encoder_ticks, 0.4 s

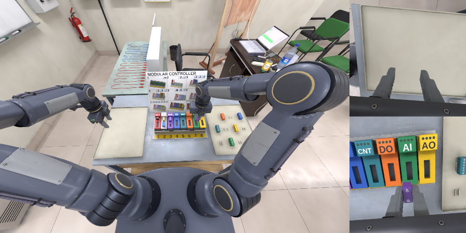R joints -17 27 -5 106 -22 53 27, 435 -153 163, 0 0 -100, -1 -100 0, 15. L joints 47 19 37 103 -36 62 -84, 412 358 180, 0 0 -100, 100 0 0, 42. Torso joints 526. Base. Head -2 54. Camera 45 -2 729, 58 -2 -81, -4 -100 0
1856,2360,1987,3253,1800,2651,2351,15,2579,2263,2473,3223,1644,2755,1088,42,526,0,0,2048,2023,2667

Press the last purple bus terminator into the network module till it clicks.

1726,2477,2042,3168,1807,2676,2529,0,2580,2263,2473,3222,1645,2756,1087,42,525,0,0,2048,2023,2667
